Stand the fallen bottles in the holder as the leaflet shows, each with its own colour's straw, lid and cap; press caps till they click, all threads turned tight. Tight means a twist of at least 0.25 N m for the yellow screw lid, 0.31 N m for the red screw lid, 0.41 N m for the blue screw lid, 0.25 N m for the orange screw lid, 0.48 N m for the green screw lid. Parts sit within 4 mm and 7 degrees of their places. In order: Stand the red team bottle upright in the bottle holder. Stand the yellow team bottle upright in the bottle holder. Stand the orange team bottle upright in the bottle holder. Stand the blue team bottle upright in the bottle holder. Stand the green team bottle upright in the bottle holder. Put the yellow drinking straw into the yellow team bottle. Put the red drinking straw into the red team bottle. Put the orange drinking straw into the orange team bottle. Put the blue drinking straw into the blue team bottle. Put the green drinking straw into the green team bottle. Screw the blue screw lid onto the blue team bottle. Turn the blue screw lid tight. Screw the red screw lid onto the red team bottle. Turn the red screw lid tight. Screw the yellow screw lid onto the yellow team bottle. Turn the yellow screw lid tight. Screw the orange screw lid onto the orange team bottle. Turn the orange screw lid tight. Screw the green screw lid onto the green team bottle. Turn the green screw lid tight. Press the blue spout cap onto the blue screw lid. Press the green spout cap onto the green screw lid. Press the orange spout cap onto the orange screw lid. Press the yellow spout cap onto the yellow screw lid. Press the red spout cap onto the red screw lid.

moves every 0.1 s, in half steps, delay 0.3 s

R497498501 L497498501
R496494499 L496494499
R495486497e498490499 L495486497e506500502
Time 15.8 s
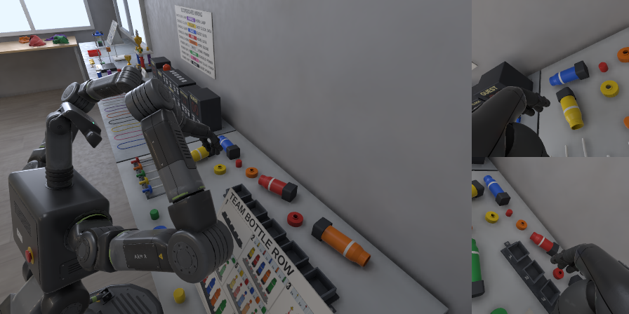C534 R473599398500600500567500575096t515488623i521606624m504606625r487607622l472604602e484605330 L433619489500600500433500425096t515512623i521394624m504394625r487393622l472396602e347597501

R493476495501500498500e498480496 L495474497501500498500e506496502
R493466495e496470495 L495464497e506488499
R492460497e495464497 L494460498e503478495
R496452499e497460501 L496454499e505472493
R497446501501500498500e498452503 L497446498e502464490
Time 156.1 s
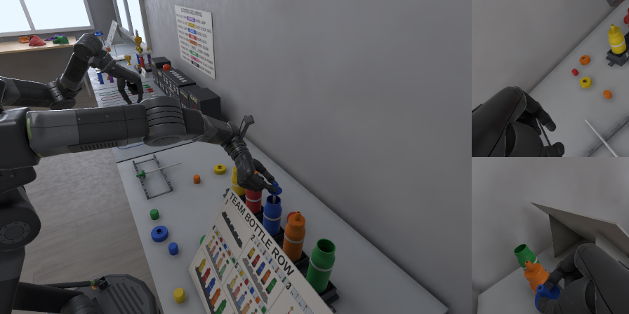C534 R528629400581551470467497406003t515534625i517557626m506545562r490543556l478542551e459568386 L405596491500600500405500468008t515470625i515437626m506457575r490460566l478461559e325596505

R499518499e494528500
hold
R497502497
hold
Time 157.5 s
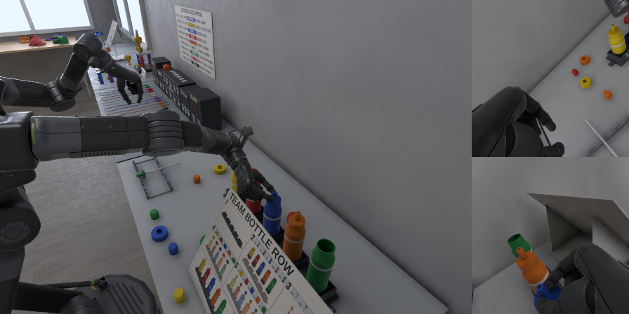C534 R528637400581551471468497405005t516532625i517559626m506545562r490543556l478542551e458575387 L405596491500600500405500468008t515470625i515437626m506457575r490460566l478461559e325596505

Rm500499508r500498507l501498506
Rt499501500m500500505l500499503
Ri499500500m500500503r500500504
R497496497m500500502l500500502
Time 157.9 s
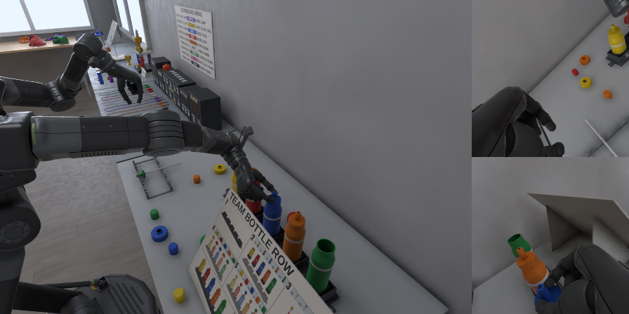C534 R528637400581551471468497405009t516529625i516563625m506544565r490541559l478541553e458575387 L405596491500600500405500468008t515470625i515437626m506457575r490460566l478461559e325596505

Rm500500502r500500502
Rm500500502
Rm500500502l501500502
Rm500500502r500500501
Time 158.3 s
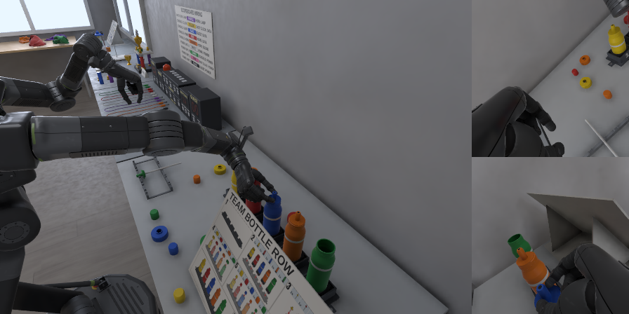C534 R528637400581551471468497405009t515530625i515564625m507544571r490540564l478540557e458575386 L405596491500600500405500468008t515470625i515437626m506457575r490460566l478461559e325596505

hold
R485484505501500501500t500498500i500501500
R461462518504502501500
R434460536516504504500
R413486555527506507500
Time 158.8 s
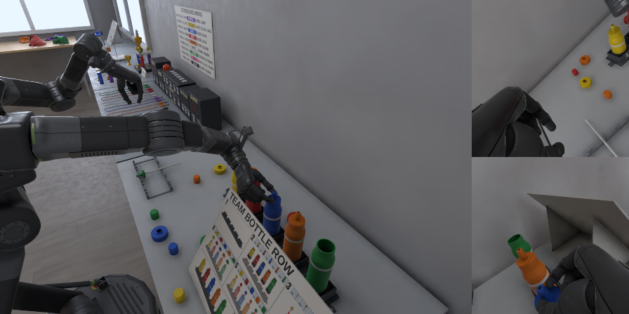C534 R527637400581551471468497405009t515530625i515564625m507543574r490540566l479539559e458575386 L405596491500600500405500468008t515470625i515437626m506457575r490460566l478461559e325596505

R401518571538508509500
R401540577544512512500e493502513
R404554577548514513500
R407560577550516512500
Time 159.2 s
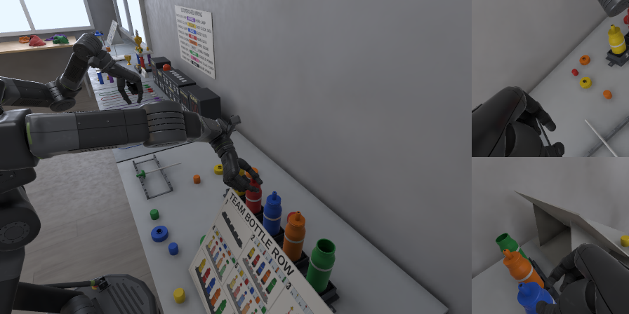C534 R514632409579557476465508407011t515528625i515565625m507544574r490540566l479539559e460568384 L405595491500600500405500468008t515470625i515437626m506457575r490460566l478461559e325596505

R406560574551518513500
R404560574553520515500
R402552570554524513500e497524500
R395548568554528513500
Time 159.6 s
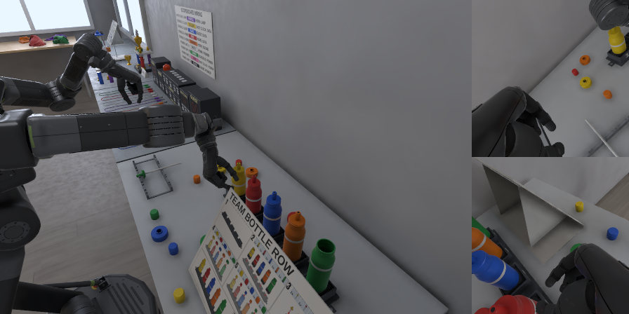C534 R496644425572568489455534417011t515528625i515565625m507544574r490540566l479539559e459570386 L405596491500600500405500468008t515470625i515437626m506457575r490460566l478461559e325596505

R389540565555530515500
R385532561555534515500
R379524556555538515500
R375516552555542517500e501530479
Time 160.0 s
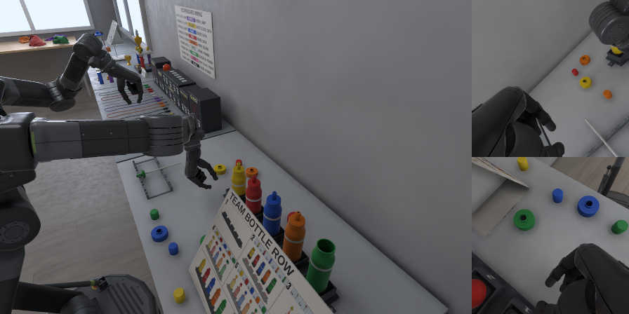C534 R476654439566575503440555442011t515528625i515565625m507544574r490540566l479539559e458575386 L405596491500600500405500468008t515470625i515437626m506457575r490460566l478461559e325596505

R373510547555546517500
R372504546554548519500
R372500543553550520500
R373498542554552522500
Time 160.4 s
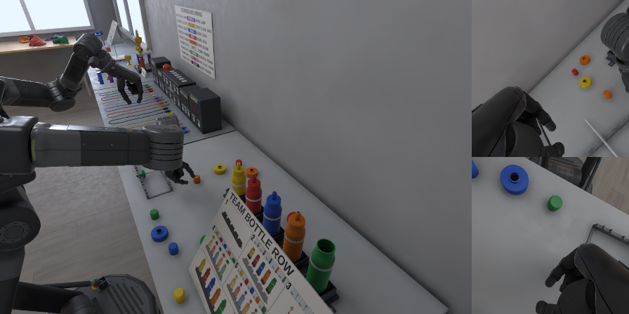C534 R452659451561578515424562483011t515528625i515565625m507544574r490540566l479539559e458581382 L405596491500600500405500468008t515470625i515437626m506457575r490460566l478461559e325596505

R375498540551554522500
R372500540551556522500
R375500540548556522500
R375502540546554522500
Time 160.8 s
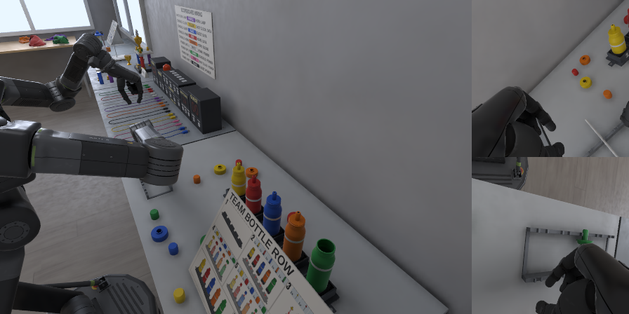C534 R428659461557579522419550531011t515528625i515565625m507544574r490540566l479539559e456590379 L405596491500600500405500468008t515470625i515437626m506457575r490460566l478461559e325596505

R385502539540548519500
R394506534536542518500
R414516528530536515500
R438532518523528511500
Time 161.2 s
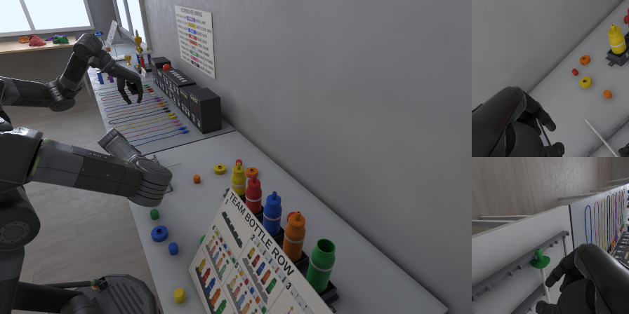C534 R404659469554580526433523571011t515528625i515565625m507544574r490540566l479539559e446607381 L405596491500600500405500468008t515470625i515437626m506457575r490460566l478461559e325596505

R461534509516520507500
R482520502509510503500
R496504499
hold
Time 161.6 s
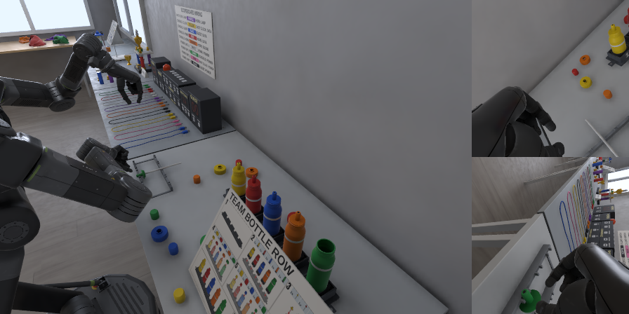C534 R388664475553580528450503587011t515528625i515565625m507544574r490540566l479539559e429622383 L405596491500600500405500468008t515470625i515437626m506457575r490460566l478461559e325596505

hold
hold
hold
hold
R503498497
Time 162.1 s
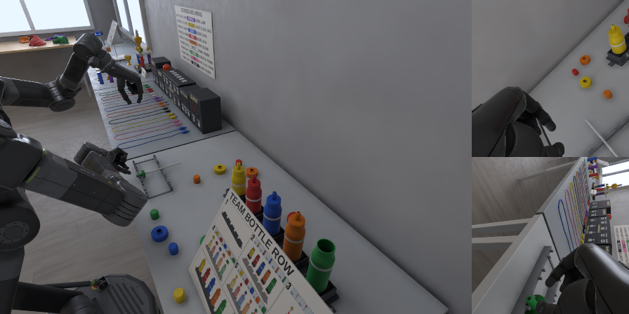C534 R387665475553580528452500588011t515528625i515565625m507544574r490540566l479539559e425625382 L405596491500600500405500468008t515470625i515437626m506457575r490460566l478461559e325596505

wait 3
R516510507
R530524518e513492504
R540530522
R534528519
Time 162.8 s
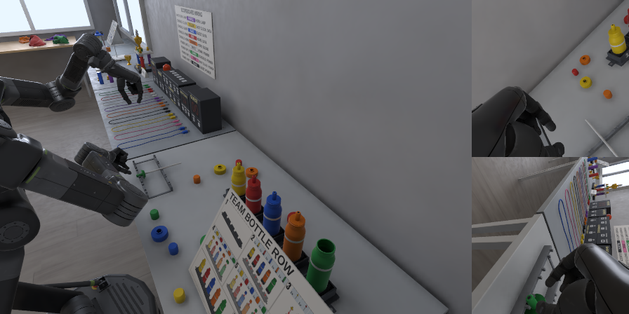C534 R387665475553580528452500588011t515528625i515565625m507544574r490540566l479539559e425625382 L405596491500600500405500468008t515470625i515437626m506457575r490460566l478461559e325596505

R529522514501500501500
R523520511
R519518507
R514516505
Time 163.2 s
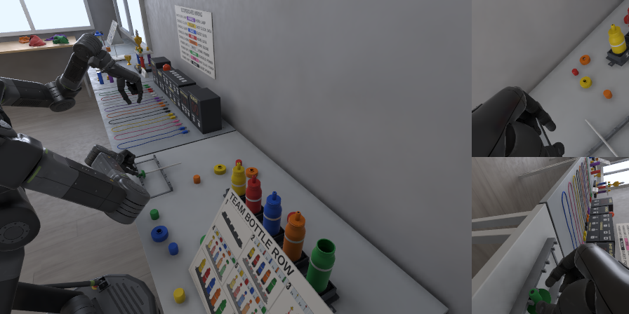C534 R394671479553580528452501588011t515528625i515565625m507544574r490540566l479539559e427624383 L405596491500600500405500468008t515470625i515437626m506457575r490460566l478461559e325596505

R509508503
hold
hold
hold
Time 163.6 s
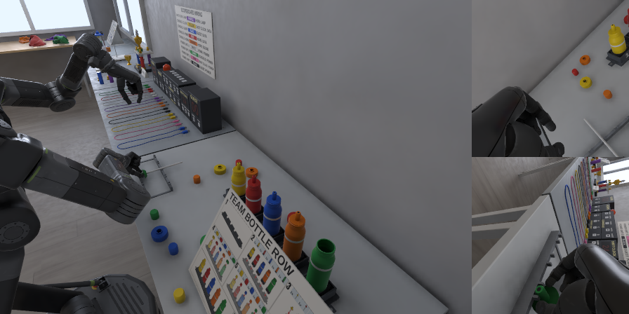C534 R398675481553580529452500588011t515528625i515565625m507544574r490540566l479539559e428624382 L405596491500600500405500468008t515470625i515437626m506457575r490460566l478461559e325596505

Rt500507500i500496500
hold
Rt500506499i500495500
Rt500501499i501495500
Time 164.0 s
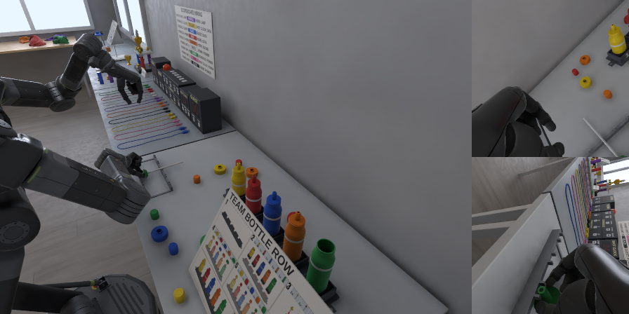C534 R398675482553580529452500588011t515528625i515565625m507544574r490540566l479539559e428624382 L405596491500600500405500468008t515470625i515437626m506457575r490460566l478461559e325596505

Ri501495500
Ri501495500
Rt500507498i500496498r500500499
Rt501513497i501492497m500500497r500500497l500500498
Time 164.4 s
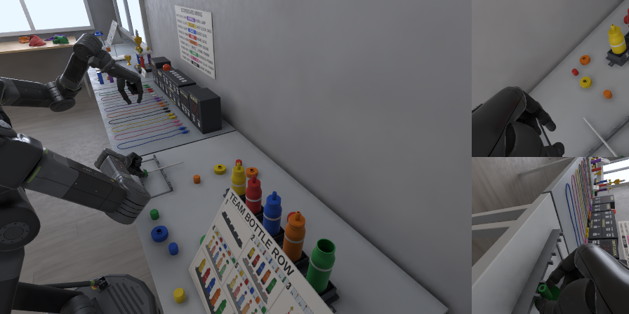C534 R398675482553580529452500588004t515532625i516559626m507544574r490540566l479539559e428624382 L405596491500600500405500468008t515470625i515437626m506457575r490460566l478461559e325596505

Rt502517495i502488495
Rm500500497r500500497l501500497
Ri502487495m500500497r500500497
Rm500500497r500500497l501501498
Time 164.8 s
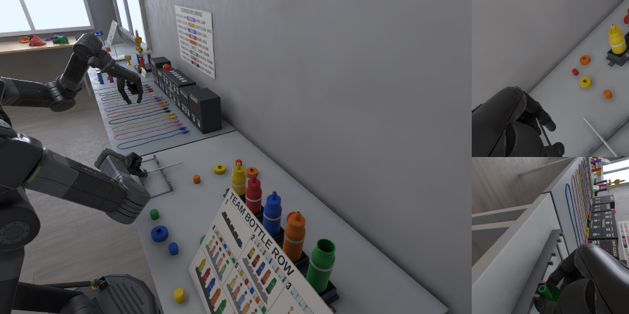C534 R398675482553580529452500588003t515533624i516557625m507544573r490540565l479540559e428624382 L405596491500600500405500468008t515470625i515437626m506457575r490460566l478461559e325596505

R499494499m500500497r500500497l500500498
R499486499
R500480497m500500497r500501497l500500498
R501478499501500499500
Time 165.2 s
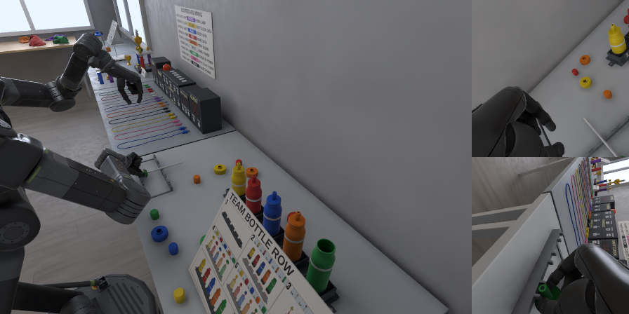C534 R398675482553580529452500588002t515534624i516557625m507544569r490540561l479540555e428624382 L405596491500600500405500468008t515470625i515437626m506457575r490460566l478461559e325596505

R501482499m500500497r500501498l500501498
R500488497
Rm500501498r500501498l500501498
hold
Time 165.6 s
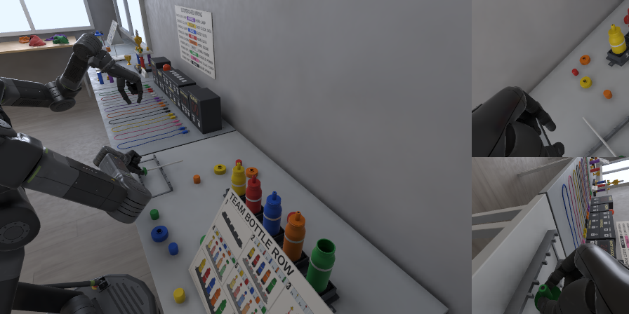C534 R398672482553580529452500588002t515534624i516557625m507544565r490541558l478540553e428623382 L405596491500600500405500468008t515470625i515437626m506457575r490460566l478461559e325596505

hold
R511464489504496499500r499502499
R525432474508490497500
R550416454517484494500e575462439
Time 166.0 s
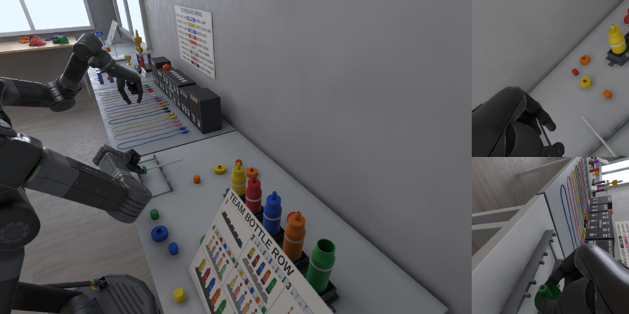C534 R398671482553579529452500588003t515534624i516557625m507545563r490542556l478541551e429623383 L405596491500600500405500468008t515470625i515437626m506457575r490460566l478461559e325596505

R568430435521478493500e586454408
R581440425525474491500e584446384
R585446421524472490500
R586450422522472488500
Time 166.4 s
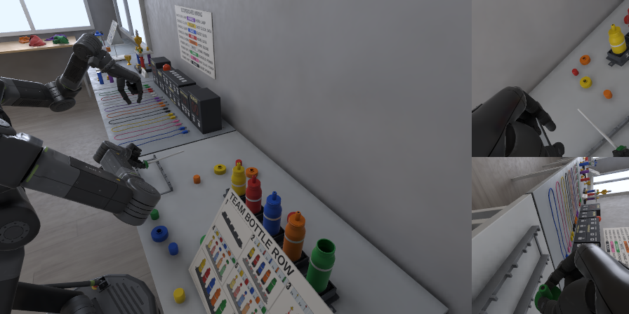C534 R404659476553575539446495584003t515534624i516557625m507545563r489543556l478541551e436619377 L405596491500600500405500468008t515470625i515437626m506457575r490460566l478461559e325596505

R588454421521472490500
R586454422521470490500
R588454421518470490500
R588454424515470487500
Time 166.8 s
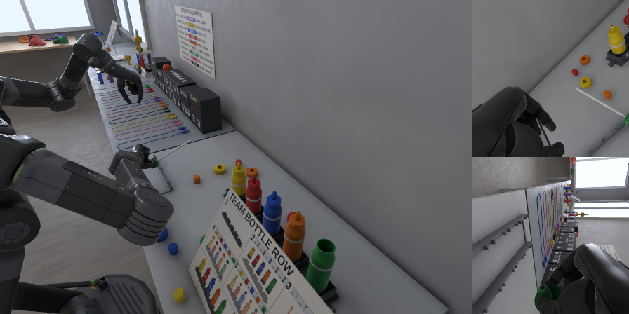C534 R421649462548564560430487571003t515534624i516557625m507545563r489543556l478541551e451608353 L405596491500600500405500468008t515470625i515437626m506457575r490460566l478461559e325596505

R591454424513470487500
R589454425510470487500
R589454425505470486500
R588454426504470484500
